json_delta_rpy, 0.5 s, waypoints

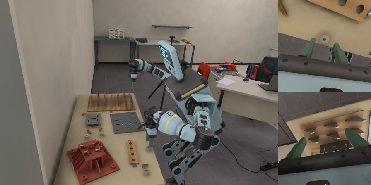R 439 -351 1012, 1 1 -100, 0 100 1, 110. L 424 352 911, 1 0 -100, 10 -99 0, 52. Base. Camera 677 1316 1677, -16 -90 -40, -99 16 5

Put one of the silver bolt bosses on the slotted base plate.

{"right": {"position": {"x": 0.4, "y": -0.4, "z": -0.3}}, "left": {"position": {"x": 1.0, "y": 0.3, "z": -42.6}, "rotation": {"roll": 0.0, "pitch": 0.5, "yaw": 0.0}}}
